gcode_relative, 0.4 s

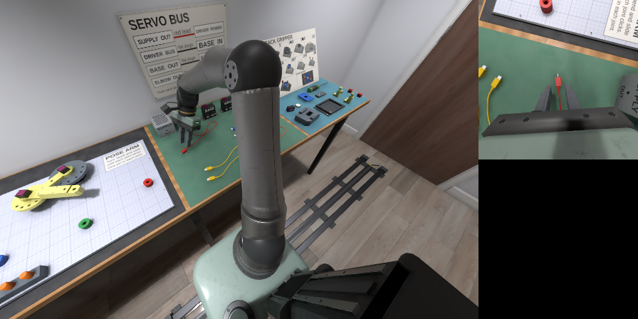R 515 19 45, -15 39 -91, 93 35 0, 27. Camera -6 106 526, 51 -36 -78, -58 -82 0

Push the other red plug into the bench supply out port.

G91 G1 X-3.9 Y9.6 Z-22.6
